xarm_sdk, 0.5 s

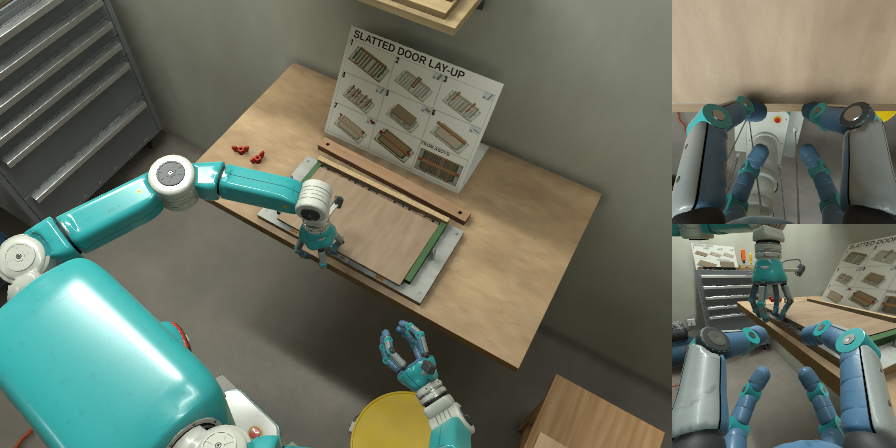R 473 -302 868, 33 94 11, 69 -16 -70, 42, tips 0 -28 123, 28 0 123, 0 28 123, -27 0 123. L 530 -34 838, 1 0 -100, 80 -60 0, 44, tips 0 29 123, 28 0 123, 0 -29 123, -29 0 123. Base. Camera 64 -539 2005, 40 38 -84, 66 -75 -3
right.set_servo_cartesian([473.1, -301.6, 868.4, -81.1, -44.8, -25.6])
right.set_gripper_position(284)
right.move_thumb(0.0, -27.7, 123.2)
right.move_index(27.8, 0.0, 122.9)
right.move_middle(0.0, 27.8, 123.2)
right.move_ring(-27.1, 0.0, 123.0)
left.set_servo_cartesian([530.3, -34.5, 837.5, 179.7, -0.1, 53.3])
left.set_gripper_position(299)
left.move_thumb(0.0, 28.8, 122.9)
left.move_index(28.0, 0.0, 122.8)
left.move_middle(0.0, -28.9, 122.9)
left.move_ring(-29.2, 0.0, 123.2)
base.move(0.0, 0.0, 0.0)

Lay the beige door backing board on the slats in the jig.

right.set_servo_cartesian([473.3, -301.5, 868.4, -81.1, -44.8, -25.6])
right.set_gripper_position(282)
right.move_thumb(0.0, -28.4, 122.5)
right.move_index(28.4, 0.0, 122.5)
right.move_middle(0.0, 28.3, 123.0)
right.move_ring(-27.0, 0.0, 123.0)
left.set_servo_cartesian([543.8, -32.9, 836.9, 179.6, -0.1, 53.2])
left.set_gripper_position(314)
left.move_thumb(0.0, 31.0, 123.8)
left.move_index(32.9, 0.0, 123.8)
left.move_middle(0.0, -28.4, 122.8)
left.move_ring(-29.5, 0.0, 123.3)
